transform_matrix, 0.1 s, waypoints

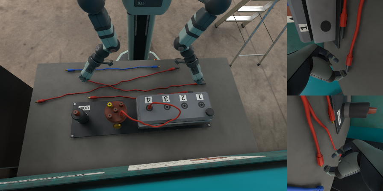R 420 -370 42, -20 -60 -78, 95 -32 1, 15, tips 13 20 104, 13 59 105, 6 36 62, -9 34 55. L 471 291 46, 1 65 -76, -100 1 0, 15, tips 13 -20 105, 12 -59 105, 5 -36 62, -8 -34 55. Base. Camera 863 -131 829, -37 10 -92, 9 99 7
right matrix: 0.260 0.946 -0.195 0.420 0.732 -0.325 -0.599 -0.370 -0.630 0.013 -0.777 0.042; gripper: 0.015; thumb: 0.013 0.020 0.104; index: 0.013 0.059 0.105; middle: 0.006 0.036 0.062; ring: -0.009 0.034 0.055
left matrix: -0.005 -1.000 0.005 0.471 -0.761 0.007 0.649 0.291 -0.649 0.000 -0.761 0.046; gripper: 0.015; thumb: 0.013 -0.020 0.105; index: 0.012 -0.059 0.105; middle: 0.005 -0.036 0.062; ring: -0.008 -0.034 0.055
base: 0.000 0.000 0.000

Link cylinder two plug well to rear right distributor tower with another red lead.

right matrix: 0.259 0.946 -0.196 0.418 0.730 -0.325 -0.602 -0.370 -0.633 0.013 -0.774 0.040; index: 0.013 0.058 0.105; middle: 0.005 0.037 0.062; ring: -0.009 0.034 0.054
left matrix: -0.006 -1.000 0.005 0.479 -0.761 0.008 0.648 0.292 -0.648 0.000 -0.761 0.043; gripper: 0.016; thumb: 0.012 -0.020 0.105; index: 0.012 -0.058 0.105
